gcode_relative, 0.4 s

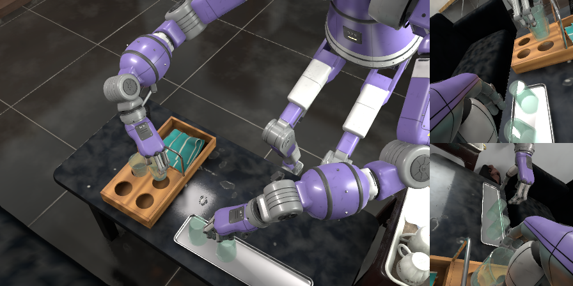R 546 -268 588, 0 0 -100, 32 95 0, 47, tips 15 15 125, 24 77 125, 6 78 125, -10 42 56. L 588 11 564, 0 0 -100, -57 82 0, 57, tips 15 -10 124, 24 -83 125, 6 -83 125, -10 -40 66. Base. Camera 958 252 1485, -49 -38 -79, -61 79 0

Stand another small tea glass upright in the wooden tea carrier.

T1 G91 G1 X0.7 Y0.7 Z-42.0 A0.0 B0.0 C0.0 S32.5
T2 G91 G1 X1.5 Y-5.1 Z-35.9
